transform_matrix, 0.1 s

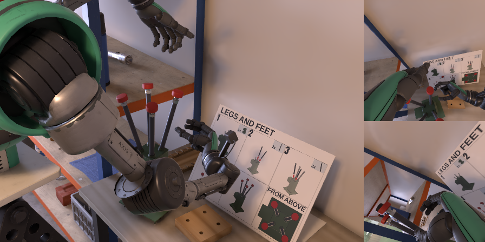R 520 -49 293, -13 98 18, 97 16 -16, 38, tips 15 20 124, 24 73 125, 6 73 125, -10 40 66, -21 39 59. L 482 -16 518, -19 -34 -92, -95 -18 26, 0, tips 65 -96 80, 23 -80 105, 5 -84 111, -13 -79 106, -31 -68 91. Base. Camera -284 -741 897, 66 58 -48, 66 -75 1
right matrix: 0.183 0.974 -0.132 0.520 -0.152 0.160 0.975 -0.049 0.971 -0.159 0.178 0.293; gripper: 0.038; thumb: 0.015 0.020 0.124; index: 0.024 0.073 0.125; middle: 0.006 0.073 0.125; ring: -0.010 0.040 0.066; little: -0.021 0.039 0.059
left matrix: 0.253 -0.949 -0.191 0.482 -0.924 -0.178 -0.338 -0.016 0.286 0.261 -0.922 0.518; gripper: 0.000; thumb: 0.065 -0.096 0.080; index: 0.023 -0.080 0.105; middle: 0.005 -0.084 0.111; ring: -0.013 -0.079 0.106; little: -0.031 -0.068 0.091
base: 0.000 0.000 0.000

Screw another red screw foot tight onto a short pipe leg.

right matrix: 0.183 0.974 -0.132 0.520 -0.151 0.161 0.975 -0.049 0.971 -0.159 0.177 0.293; gripper: 0.037; ring: -0.010 0.040 0.065
left matrix: 0.203 -0.960 -0.195 0.503 -0.971 -0.172 -0.166 -0.026 0.126 0.223 -0.967 0.502; thumb: 0.065 -0.095 0.080; index: 0.023 -0.081 0.105; little: -0.031 -0.069 0.091
